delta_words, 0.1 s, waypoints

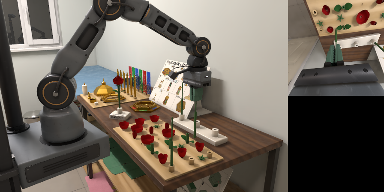R 192 256 846, 0 100 0, -51 0 86, 3. Base. Camera 476, -1 28 96, 100 2 0

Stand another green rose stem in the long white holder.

R right 14 up 6 away 51 tipright 1 close 3 B500500500
